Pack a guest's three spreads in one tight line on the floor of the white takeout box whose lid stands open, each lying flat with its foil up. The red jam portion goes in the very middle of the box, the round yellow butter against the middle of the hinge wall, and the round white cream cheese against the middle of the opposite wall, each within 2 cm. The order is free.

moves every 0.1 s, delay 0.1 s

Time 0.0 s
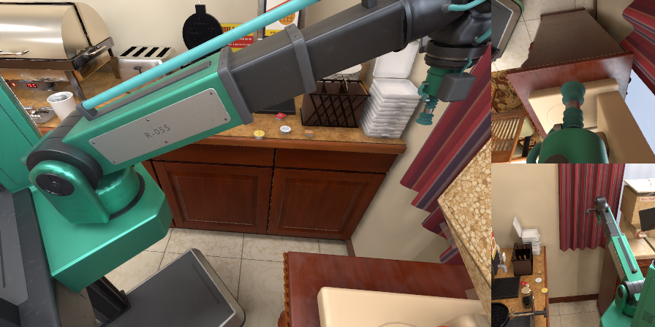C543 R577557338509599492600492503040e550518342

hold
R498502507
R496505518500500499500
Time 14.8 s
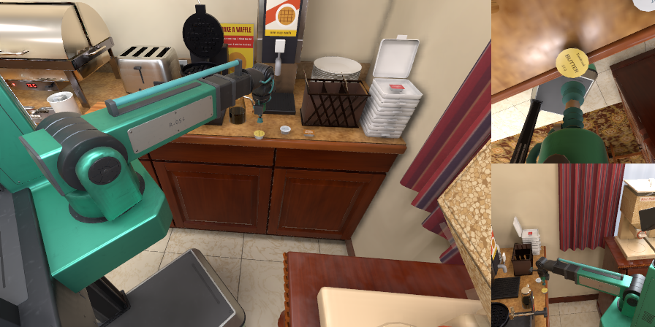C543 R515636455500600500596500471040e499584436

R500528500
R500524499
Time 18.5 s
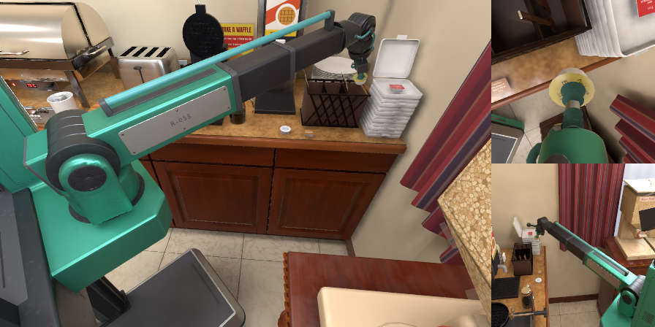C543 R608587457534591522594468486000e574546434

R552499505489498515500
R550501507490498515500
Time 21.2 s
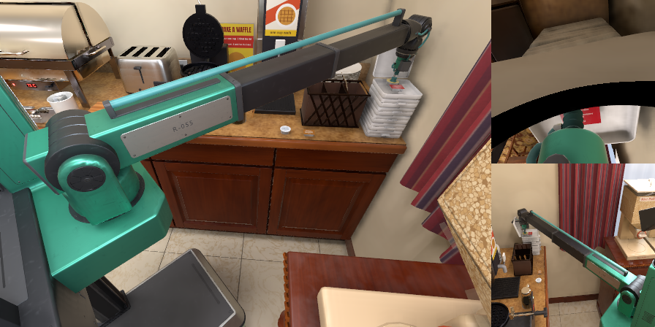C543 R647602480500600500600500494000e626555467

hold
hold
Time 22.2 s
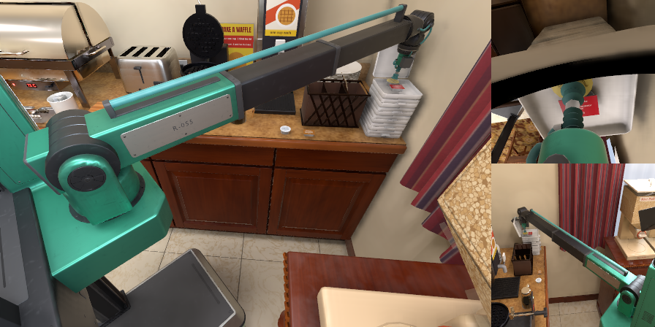C543 R646595479501600501600499494040e623548464

R470479476508500486500
R466489472509500485500
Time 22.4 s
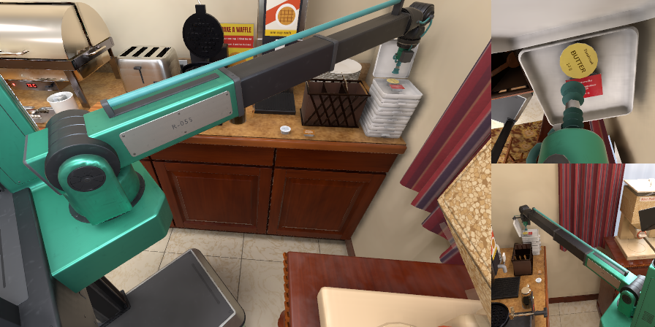C543 R639588473513599508599487494040e611544456

R465495473509500484500
R463496475510500483500
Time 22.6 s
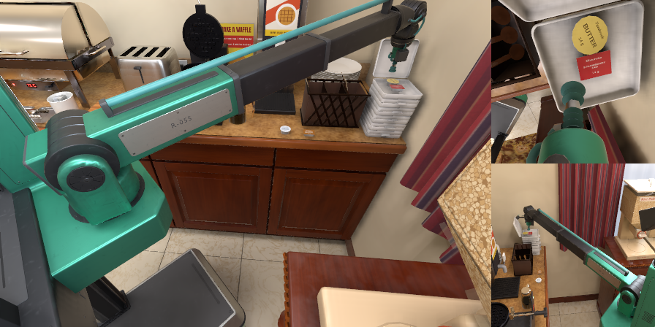C543 R631587466525596515597476493040e598544446

R460497479510500483500
R457499483510500484500
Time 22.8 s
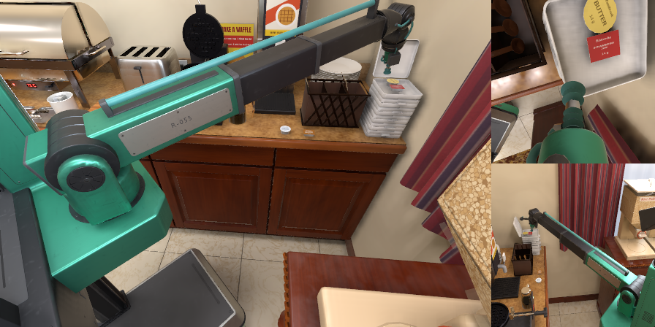C543 R625586463534592521594467491040e583546438

R456501488511499485500
R454504491511499485500
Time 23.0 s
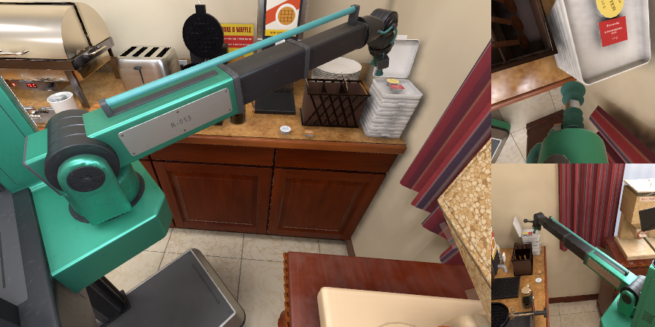C543 R613586459547583530588455487040e569550432

R450506494510500488500
R446507498508499492500
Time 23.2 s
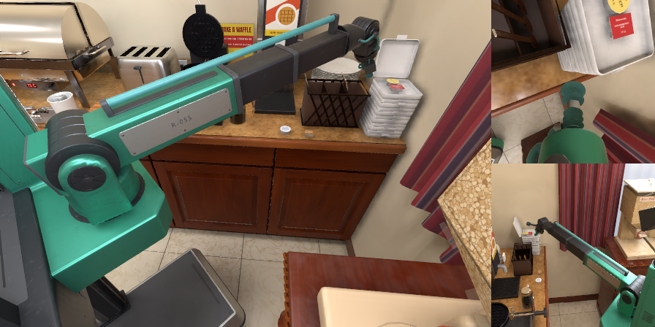C543 R605587458554577535584448485040e554554427

R447509501504499498500
R447511503500499504500
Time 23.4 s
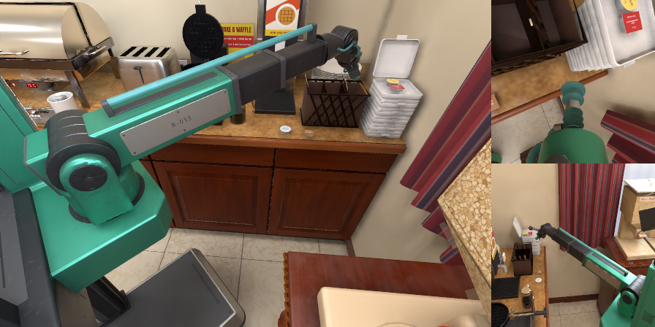C543 R593589457557573539582445483040e542557424

R449513504496499511500
R455516504493499515500
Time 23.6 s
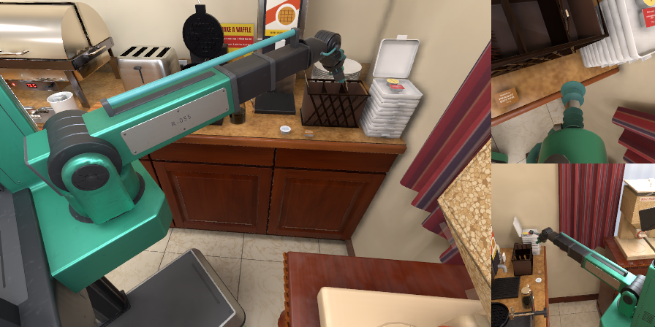C543 R578592458551578537586451484040e534558425

R459520504491499516500
R461523505489499517500
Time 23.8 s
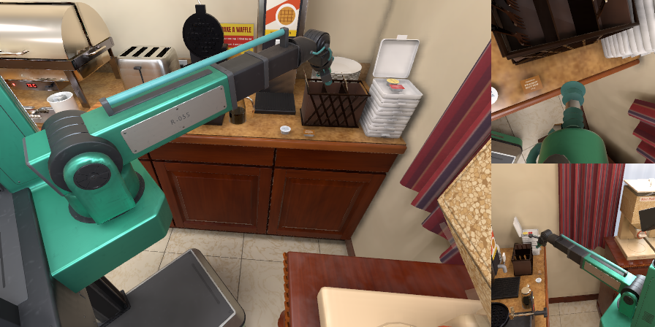C543 R569597459541585532591461488040e530558428

R464527505489499516500
R467531505489500516500
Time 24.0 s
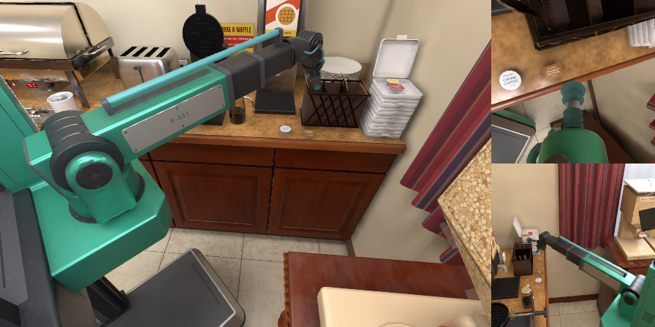C543 R563601460532591527595469491040e528560432

R469535504488500516500
R472537504488500515500
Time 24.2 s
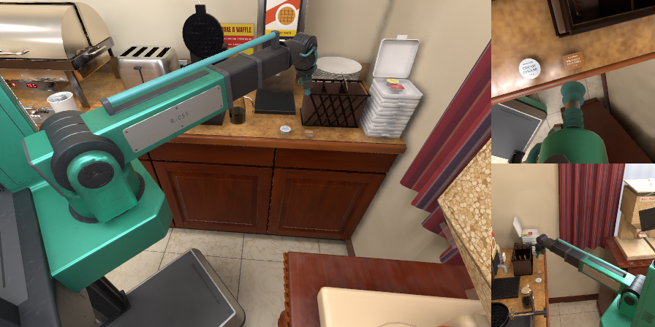C543 R554610461518597516598483493040e526565437

R476540504488500513500
R479541504489500512500
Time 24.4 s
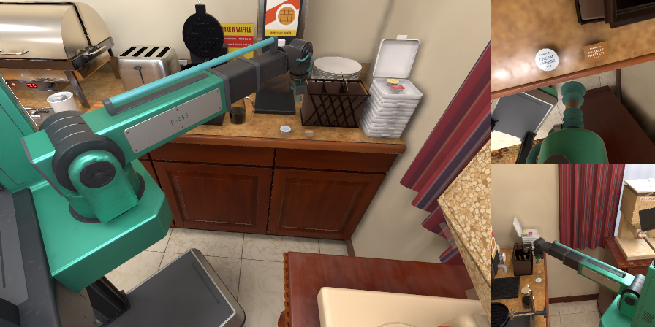C543 R549617462511599510599490494040e526571441

R484535503492500508500
R489526502496500504500
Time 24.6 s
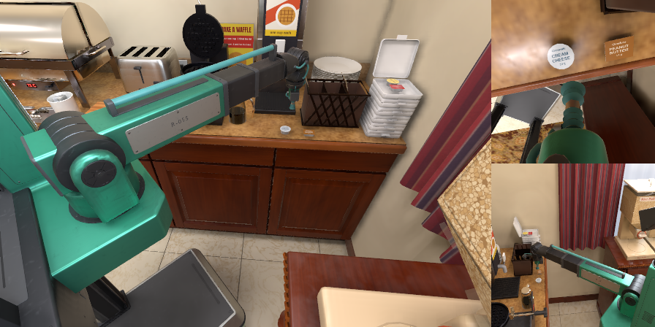C543 R544627463502600501600498494040e526578445

R494514501
hold
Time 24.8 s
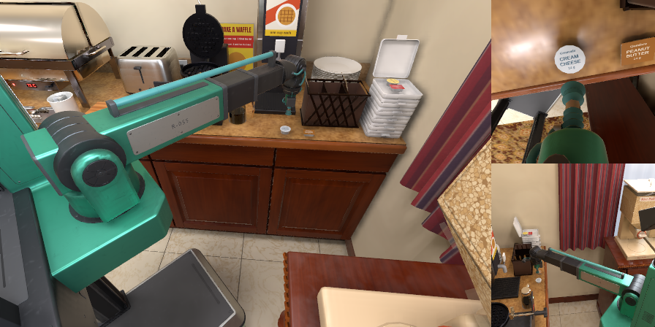C543 R543631463500600500600500495040e525581446

hold
hold
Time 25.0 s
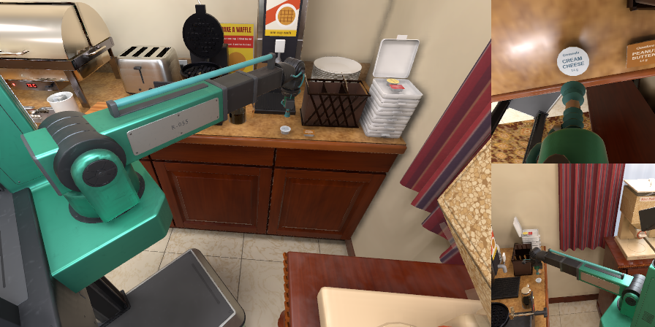C543 R543631463500600500600500495040e525581446

hold
R500508500500500500460
R500517499
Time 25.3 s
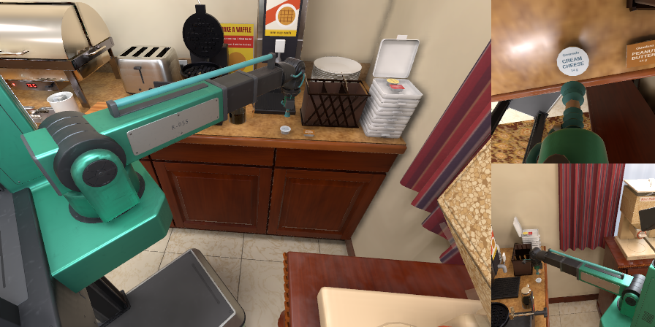C543 R543632463500600500600500495040e525582446

R501525499
R501528499
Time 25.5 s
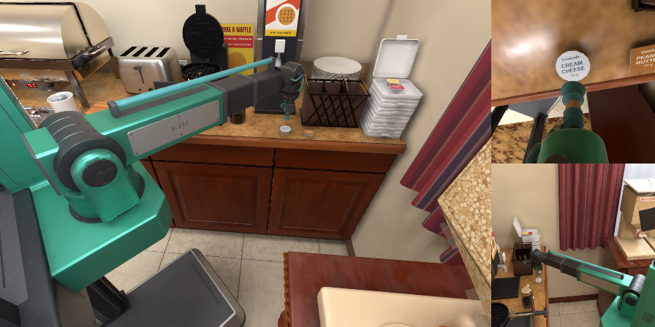C543 R543638463500600500600500495000e525587445

R500524500
R499518500
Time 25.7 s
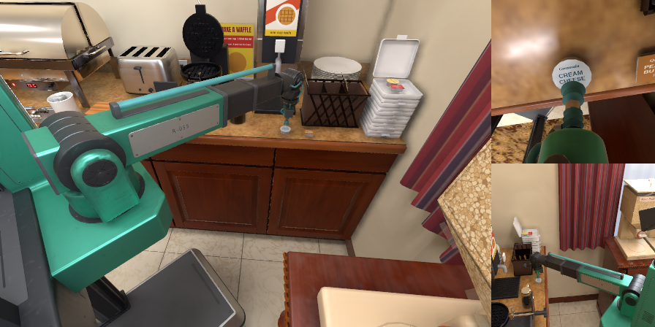C543 R543643463500600500600500495000e525592445

R500512500
R500509500
